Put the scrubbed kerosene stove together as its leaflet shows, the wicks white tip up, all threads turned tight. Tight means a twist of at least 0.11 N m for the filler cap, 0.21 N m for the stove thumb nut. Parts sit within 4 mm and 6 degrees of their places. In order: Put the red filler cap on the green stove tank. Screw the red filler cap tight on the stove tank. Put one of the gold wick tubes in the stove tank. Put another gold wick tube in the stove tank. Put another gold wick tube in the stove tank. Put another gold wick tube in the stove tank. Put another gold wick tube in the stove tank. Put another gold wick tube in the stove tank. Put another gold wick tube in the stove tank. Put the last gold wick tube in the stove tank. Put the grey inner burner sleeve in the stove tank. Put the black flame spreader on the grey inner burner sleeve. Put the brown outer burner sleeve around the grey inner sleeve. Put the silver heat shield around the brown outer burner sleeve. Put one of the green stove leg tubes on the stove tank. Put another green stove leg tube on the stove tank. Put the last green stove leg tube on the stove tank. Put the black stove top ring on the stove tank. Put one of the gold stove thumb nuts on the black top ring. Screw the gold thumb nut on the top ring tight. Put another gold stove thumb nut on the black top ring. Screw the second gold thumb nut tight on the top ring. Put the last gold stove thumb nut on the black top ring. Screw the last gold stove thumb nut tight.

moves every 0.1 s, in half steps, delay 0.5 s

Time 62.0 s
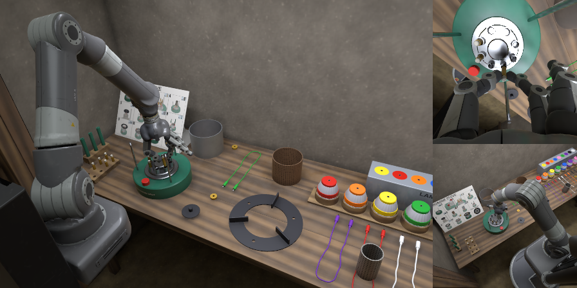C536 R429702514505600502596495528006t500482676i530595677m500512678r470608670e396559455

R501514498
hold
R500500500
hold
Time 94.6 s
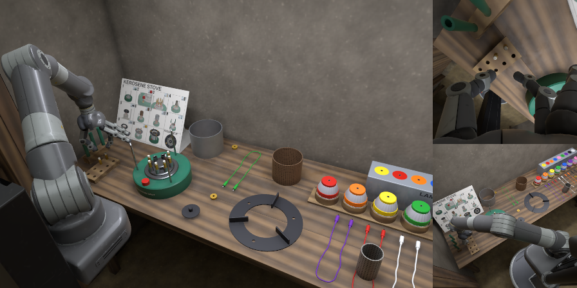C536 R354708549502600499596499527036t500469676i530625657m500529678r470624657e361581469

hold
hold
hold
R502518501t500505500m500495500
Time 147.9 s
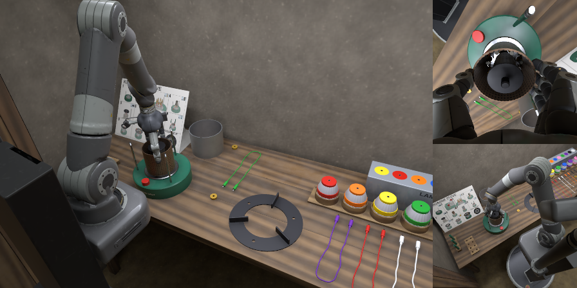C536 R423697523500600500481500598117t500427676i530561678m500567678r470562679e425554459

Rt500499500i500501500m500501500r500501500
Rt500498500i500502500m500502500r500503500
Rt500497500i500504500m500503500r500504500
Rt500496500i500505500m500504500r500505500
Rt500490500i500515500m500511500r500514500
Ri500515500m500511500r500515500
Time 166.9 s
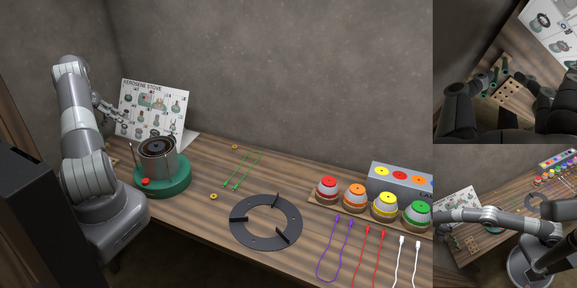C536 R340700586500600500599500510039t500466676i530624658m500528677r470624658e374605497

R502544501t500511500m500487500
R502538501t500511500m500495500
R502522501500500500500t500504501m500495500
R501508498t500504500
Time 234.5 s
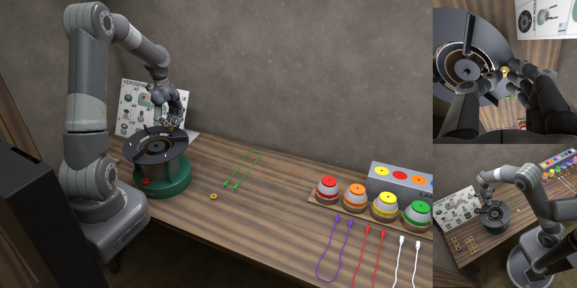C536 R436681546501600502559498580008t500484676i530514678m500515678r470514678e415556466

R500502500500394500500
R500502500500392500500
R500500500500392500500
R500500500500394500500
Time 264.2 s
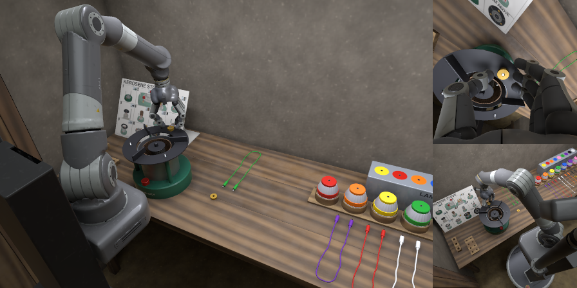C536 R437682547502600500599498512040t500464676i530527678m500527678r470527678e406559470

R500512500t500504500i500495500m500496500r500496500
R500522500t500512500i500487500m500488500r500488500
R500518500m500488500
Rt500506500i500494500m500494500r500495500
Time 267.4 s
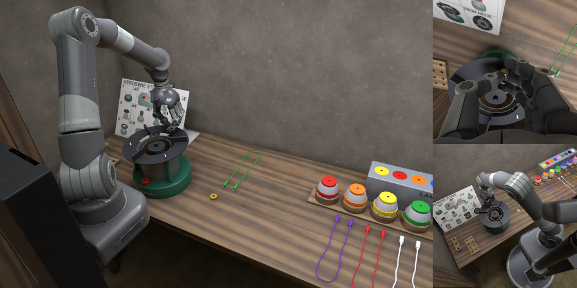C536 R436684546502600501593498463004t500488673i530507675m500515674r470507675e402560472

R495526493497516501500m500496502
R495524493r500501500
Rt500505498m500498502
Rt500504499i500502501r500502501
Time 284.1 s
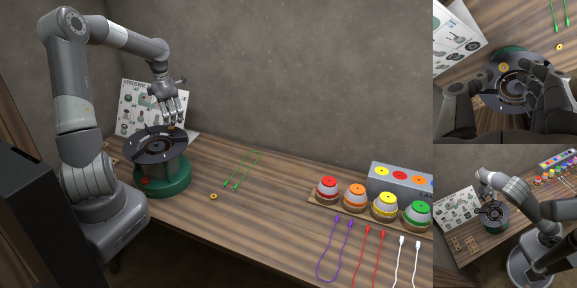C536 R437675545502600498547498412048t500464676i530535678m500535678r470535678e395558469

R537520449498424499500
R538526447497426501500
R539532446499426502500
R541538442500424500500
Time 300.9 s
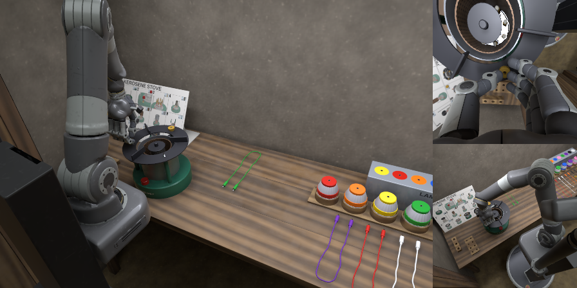C536 R397682525499600498453498412007t500484676i530514678m500514677r470515678e418549454

R502510501500550500500e481498502
R501512503500590500500m500502503
R499512502501608498500
R501512503501610498500m500503503
R504512502500608500500
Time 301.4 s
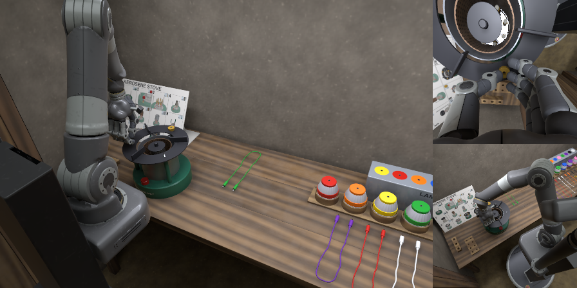C536 R396682525499600498453498412007t500484676i530514678m500514677r470515678e418549454

R504512502500606500500m500504503
R504512502501606498500
R502512501499606497500m500505503
R502512501498606499500
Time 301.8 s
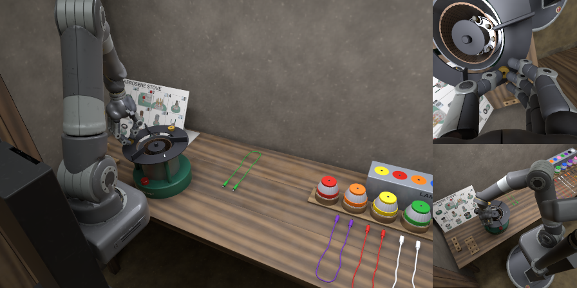C536 R396682525498600499414498449006t500483676i530514678m500513677r470515678e414548453

R504512500500606500500
R503512499500604500500m500506504
R503512499498606499500m500506504
R503512499498606499500m500507504
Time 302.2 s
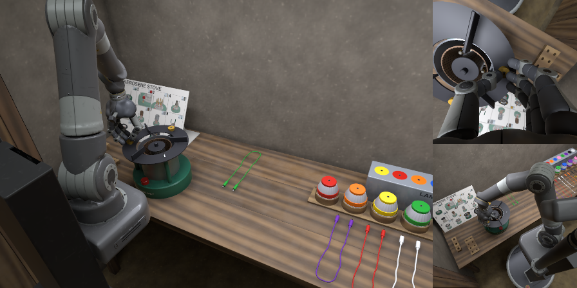C536 R396682525498600501403497526006t500483676i530514678m500513677r470515678e410547452

R502512496498604499500
R502512496498606499500m500508504
R502512496498606499500m500508504
R501514498497606501500m500508504
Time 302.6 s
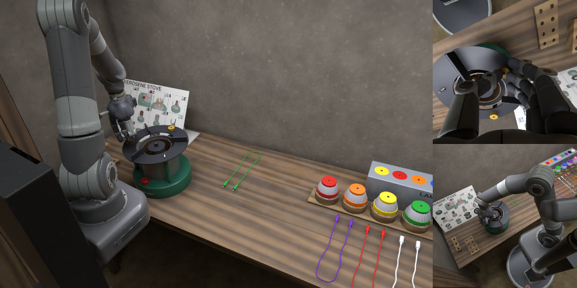C536 R396682526498600502442497581006t500483676i530514678m500513677r470515678e406547451

R501514498497606501500m500509504e469506509
R501514498497606501500
R499514497500608500500m500510504
R499514497500610500500
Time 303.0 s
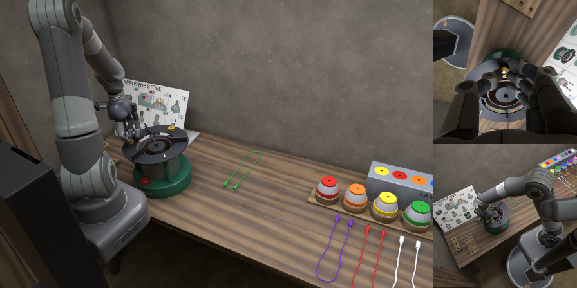C536 R397682526500600503516497599006t500483676i530514678m500513678r470515678e401547451

R501514498499610502500
R501514498499610502500m500510504
R499514497499612502500
R499514497499612502500
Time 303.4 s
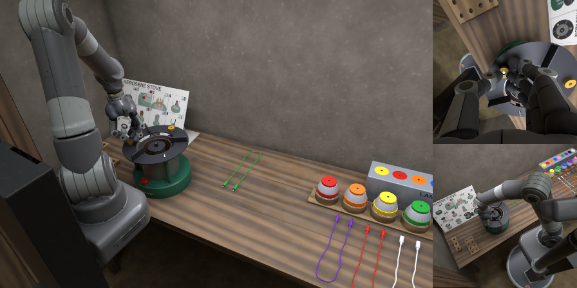C536 R397682526502600501586498550006t500483676i530514678m500513678r470515678e395547451

R499514497499610502500
R499514497499610502500
R498514499500612500500
R498510499500590500500
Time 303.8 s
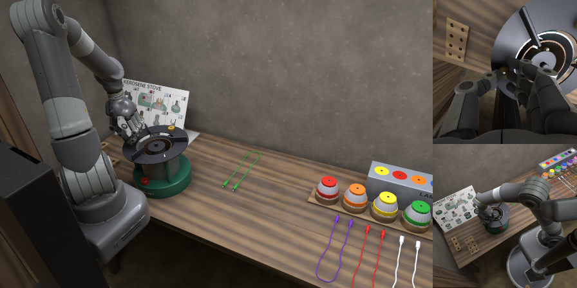C536 R397682526502600500598498482007t500483676i530514678m500514678r470515678e390548451

R498500499500546500500
R498494499500494500500m500509503
R499496497502440501500m500505501
R501498498502406501500m500495498
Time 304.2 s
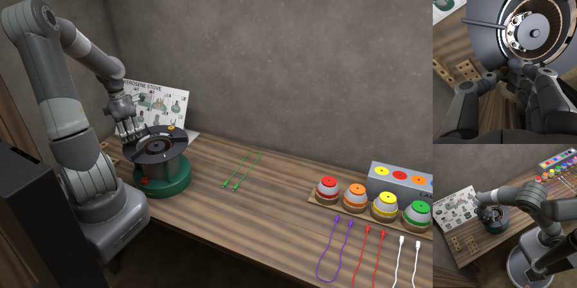C536 R397682525501600498544498410008t500483676i530514678m500514678r470515678e384550452

R502500501500394500500m500493497
R499500502500392500500m500494498
R500500500500392500500
R501500498500392500500
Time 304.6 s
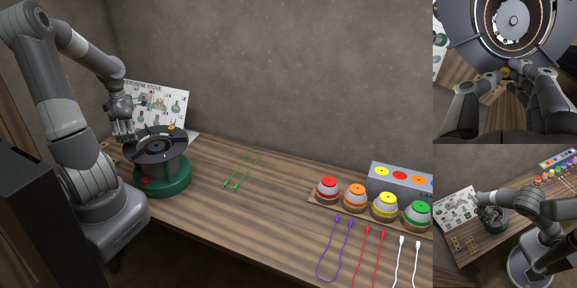C536 R397681525501600497511497401015t500483676i530514678m500522681r470515678e381550451

R500500500500392500500
R500502500500394500500
R500502500500394500500
R500500500499394502500
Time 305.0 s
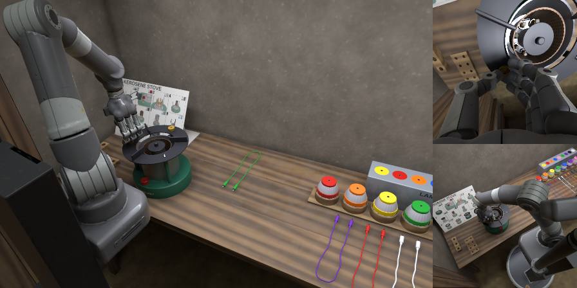C536 R397681525502600499577498436010t500483676i530514678m500516679r470515678e388549451

R500500500499396502500
R500500500500398500500
R500502500500398500500e512500499
R500502500500398500500
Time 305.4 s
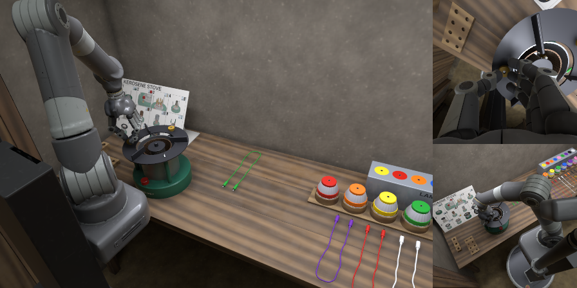C536 R397681525502600501599497513009t500483676i530514678m500515678r470515678e393547450

R500502500500398500500
R502500501500396500500
R501500498500396500500
R500500500500398500500
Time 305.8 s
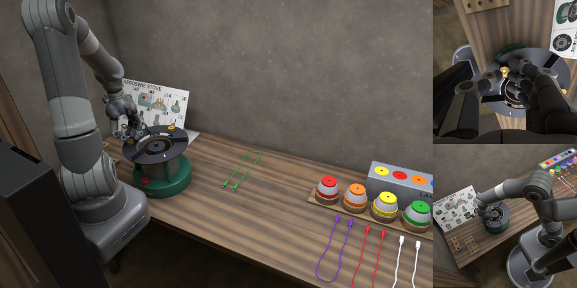C536 R397681525501600502560498580009t500483676i530514678m500515678r470515678e399547450

R500502500500398500500
R500502500500398500500
R500500500500398500500
R500500500500398500500
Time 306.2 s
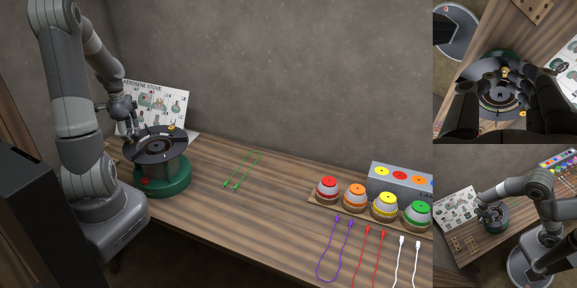C536 R397681526500600502486498599009t500483676i530514678m500515678r470515678e402547450

R500502500500398500500
R500502500500398500500
R500500500500398500500
R501500498500398500500
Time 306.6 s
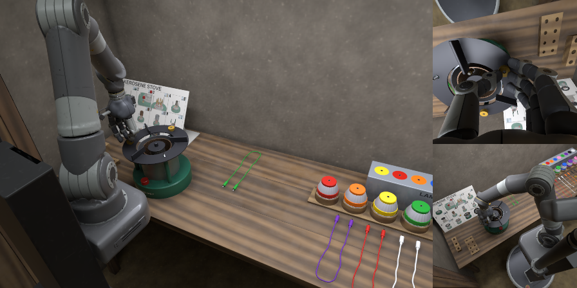C536 R397681525498600502420498560009t500483676i530514678m500515678r470515678e407547451

R501500498500396500500
R500502500500394500500e512502506
R500508500500422500500
R500516500500466500500
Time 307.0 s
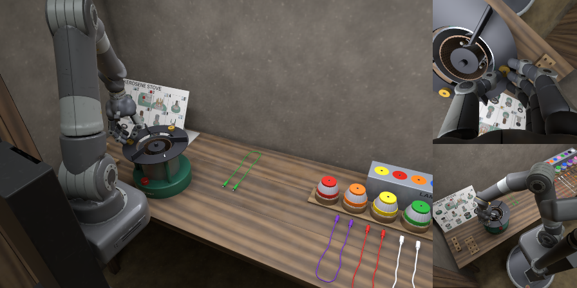C536 R397681525498600500401498487009t500483676i530514678m500515678r470515678e411547452

R501516498500492500500
hold
Rm500500501
hold
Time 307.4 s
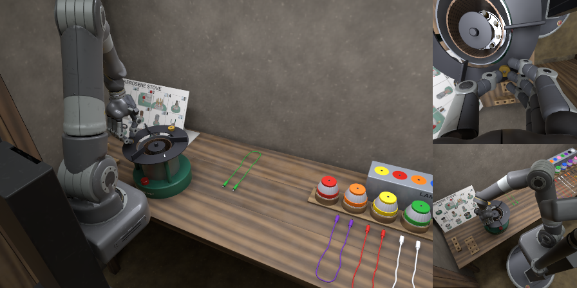C536 R397681525498600498440498420009t500483676i530514678m500515678r470515678e415548453

hold
R504512502501530498500m500501502
R502512501501574498500
R501512503500602500500
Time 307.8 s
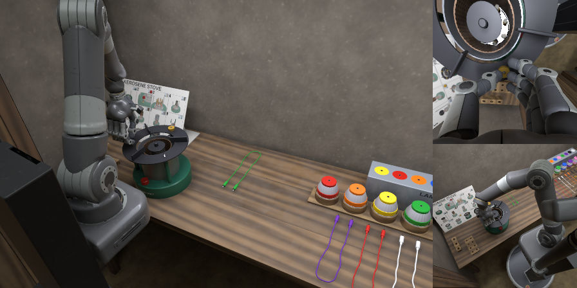C536 R396682525499600498454498411008t500483676i530514678m500514677r470515678e416549454

R501512503500610500500t500501500
R503512504501610498500m500502503
R504512502501608498500
R504512502500606500500
R504512500500606500500
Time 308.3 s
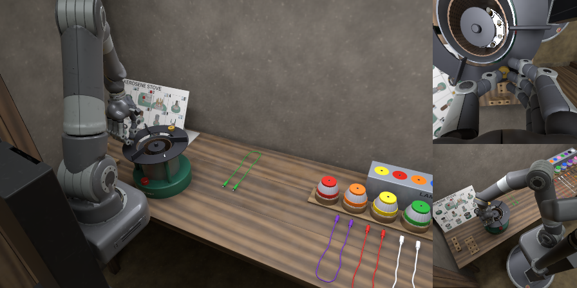C536 R396682525499600498440498420008t500483676i530514678m500514677r470515678e414548454

R504512500499606497500t500499500m500503503
R503512499499606497500
R503512499498606499500m500504502
R505514498498606499500m500504503
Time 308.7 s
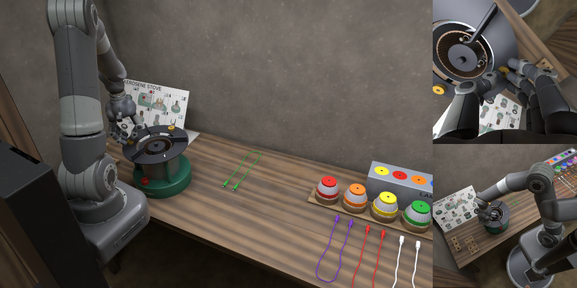C536 R396682525498600500401498487007t500484676i530514678m500514677r470515678e410548453

R505514498498606499500m500505503
R502512496498606499500e470504503
R502512496498606499500
R502514496498606499500m500506503
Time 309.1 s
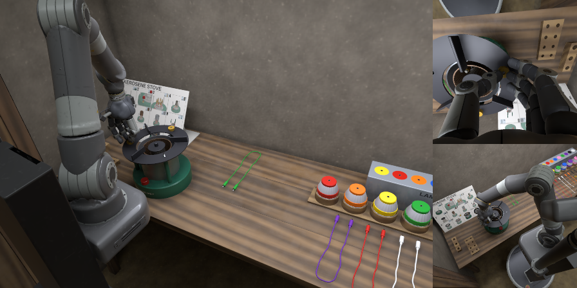C536 R396682526498600502427497568006t500483676i530514678m500513678r470515678e406547452

R504514497497606501500
R502514496497604501500
R502514496498604499500m500507503
R500512496498608499500
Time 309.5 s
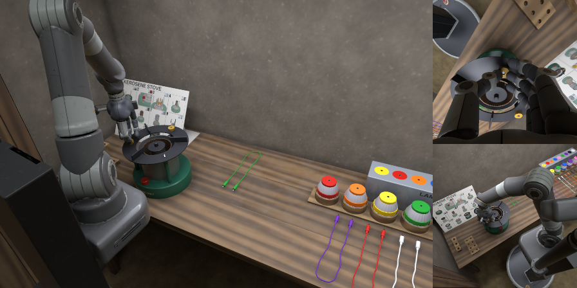C536 R397682526500600503497497600007t500483676i530514678m500513678r470515678e401547451

R500512496499610502500
R499514497499612502500m500507503
R499514497497612501500e463510511
R499512497499610502500e461512510
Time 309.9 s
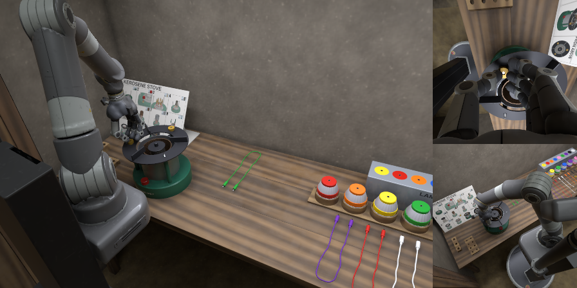C536 R397682526501600502560498580007t500483676i530514678m500513678r470515678e396547451

R499512497499610502500e465512507
R499514497499610502500e467512508
R499514497500610500500e467512508
R496512498500610500500
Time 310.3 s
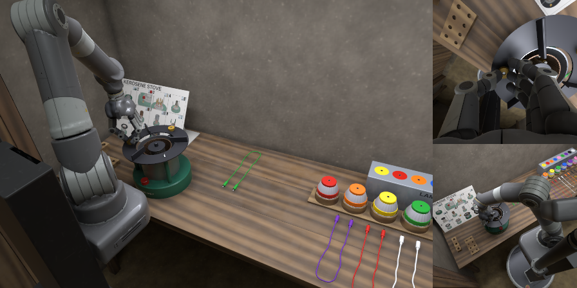C536 R397682526502600501599498512007t500483676i530514678m500514678r470515678e391548451

R496512498500606500500
R498504499500570500500
R497496501502524501500m500506504
R498494499501466503500
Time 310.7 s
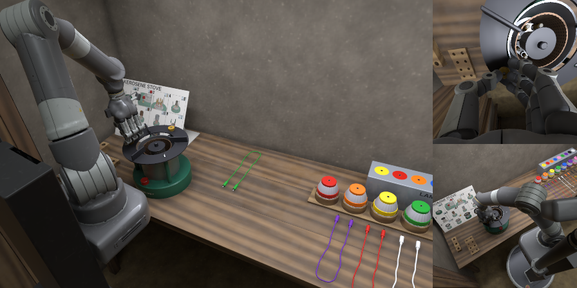C536 R397682525501600499569498428008t500483676i530514678m500515678r470515678e383550452

R501496498500418500500m500499499
R502498501500398500500m500495497
R499500502500392500500
R500500500500392500500m500497499
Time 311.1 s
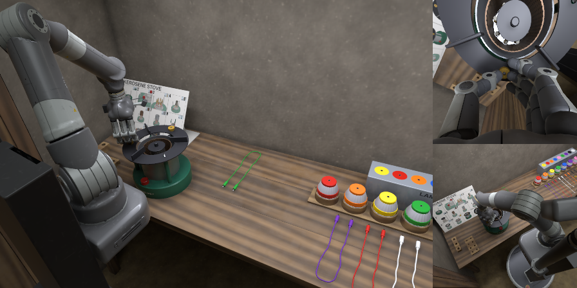C536 R397682525501600498510498401008t500483676i530514678m500515678r470515678e377552452

R501500498500392500500
R500500500500392500500
R500502500499392502500
R500502500499394502500
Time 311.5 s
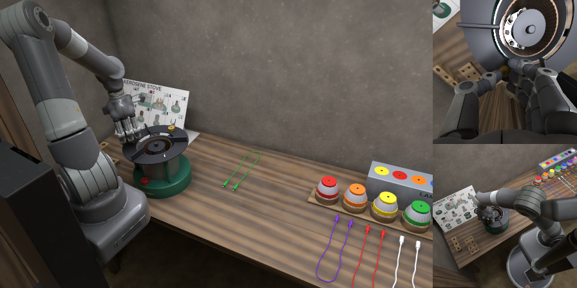C536 R397682525501600498545498411012t500483676i530514678m500519680r470515678e382550451

R502500501500394500500
R500500500500394500500
R500500500500396500500
R500500500500398500500
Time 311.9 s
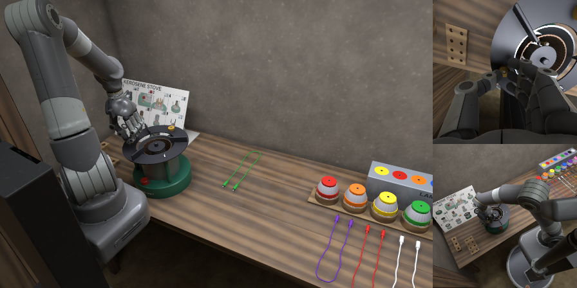C536 R397681525503600500598497482008t500483676i530514678m500515678r470515678e389548451

R500500500500398500500
R501502498499398502500
R501502498499398502500e515500501
R502502501500398500500
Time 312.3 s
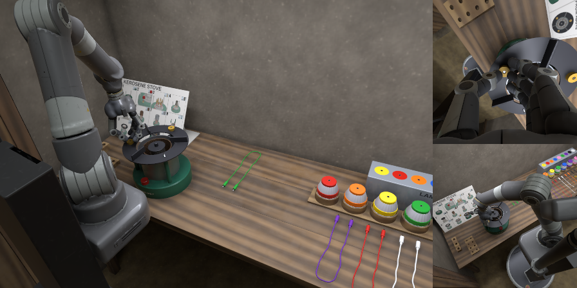C536 R397681525502600501586498551008t500483676i530514678m500515678r470515678e395547450

R500500500500398500500
R500500500500398500500
R500502500500398500500
R500502500500398500500
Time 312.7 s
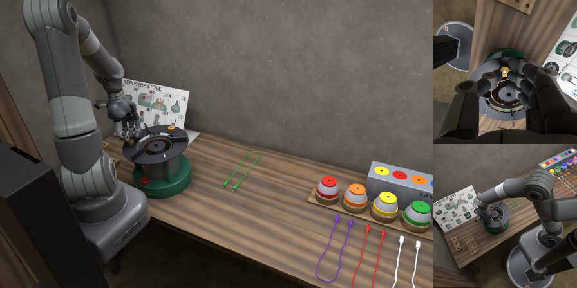C536 R397681525500600502515498599008t500483676i530514678m500515678r470515678e400546450

R500500500500398500500
R500500500500396500500
R500500500500398500500
R500502500500398500500
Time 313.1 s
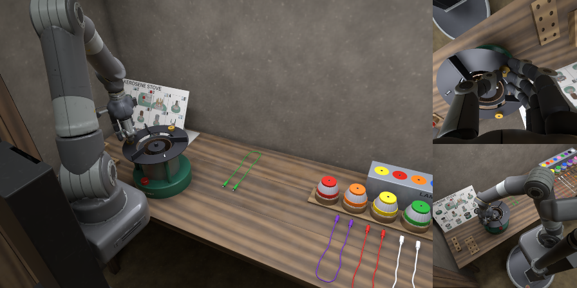C536 R397681525499600502450498586008t500483676i530514678m500515678r470515678e403547451

R500502500500398500500
R501500498500398500500e512504504
R501500498500396500500
R500502500500404500500
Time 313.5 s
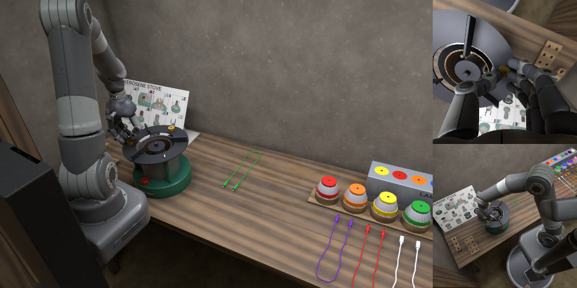C536 R397681525498600500401498516008t500483676i530514678m500515678r470515678e408547451

R500512500500442500500
R500518500500480500500
R500514500
hold
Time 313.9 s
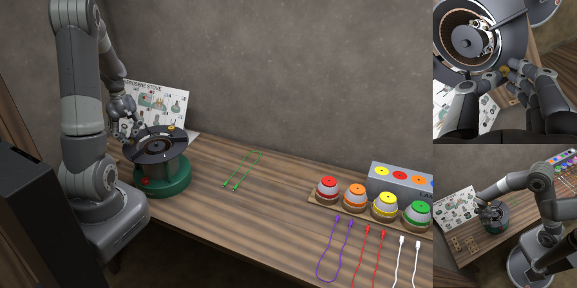C536 R397681525498600499419498442008t500483676i530514678m500515678r470515678e412548452

hold
R502512501500548500500m500502502
R502512501501594498500
R501512503501608498500
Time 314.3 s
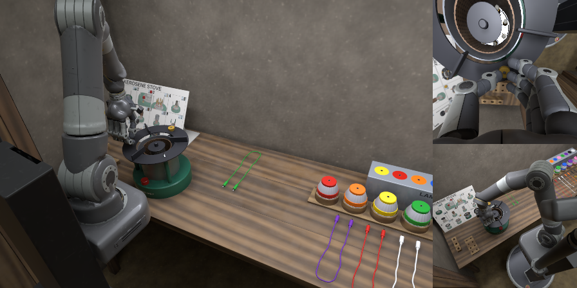C536 R397682525499600498454498411007t500483676i530514678m500514677r470515678e414549454

R501512503500610500500t500501500m500503502
R502512501500608500500m500503503
R502512501501606498500
R502512501501606498500m500504503
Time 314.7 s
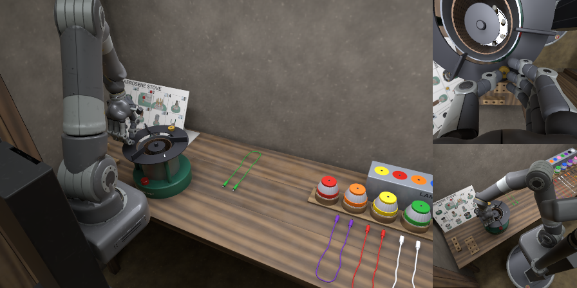C536 R397683525499600498450498413007t500483676i530514678m500513677r470515678e414549454

R502512501500606500500
R504512500498606499500
R503512499498606499500m500505504e470500503
R503512499498606499500m500505504
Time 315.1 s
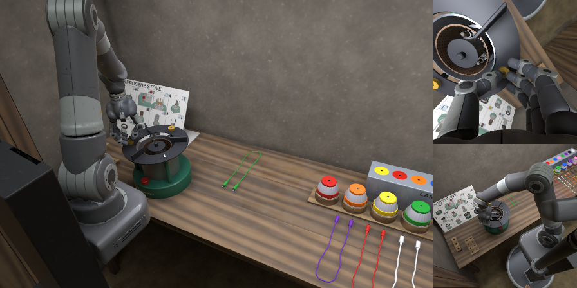C536 R396683525497600499403497476007t500483676i530514678m500513677r470515678e410548453

R503512499498606499500t500499500m500506504
R503512499498606499500
R502512496498604499500m500507504
R502512496498604499500m500508504
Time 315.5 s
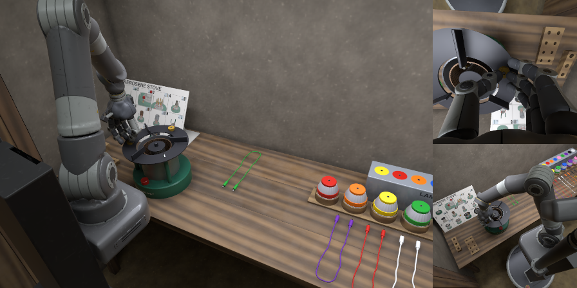C536 R396683525498600501420497559006t500484676i530514678m500513677r470515678e405547452

R501512498498606499500
R501514498498606499500
R501514498500608500500m500508503
R501514498500610500500m500509504
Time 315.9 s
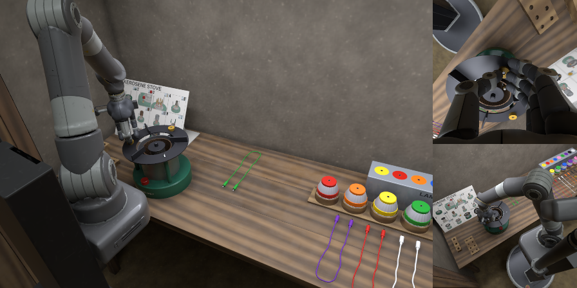C536 R397683526499600502485498599006t500483676i530514678m500512677r470515678e400547451

R499512497497612501500e464510509
R499512497497612501500m500510504e462512508
R501514498499610502500e467512508
R501514498499610502500
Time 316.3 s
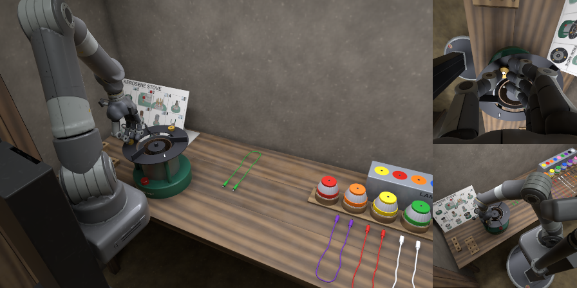C536 R397682526501600502559497581006t500483676i530514678m500513678r470515678e395547451

R501514498500610500500
R498514499500610500500m500510504
R499512497499612502500
R499514497499612502500
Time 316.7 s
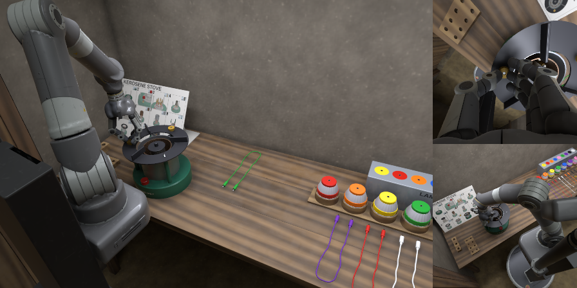C536 R397683526502600501598498522007t500483676i530514678m500513678r470515678e389549451

R499514497500610500500
R498508499500590500500
R498498499502548501500
R498494499502494501500m500509504
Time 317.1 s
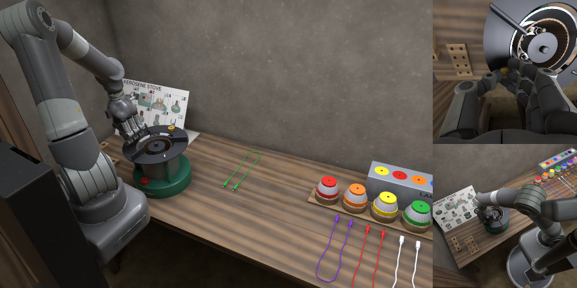C536 R397683525502600499577498436008t500483676i530514678m500514678r470515678e382551452

R499496497500438500500m500503501
R502498501500402500500m500494498
R501500503500392500500m500493497
R500500500500390500500m500494498
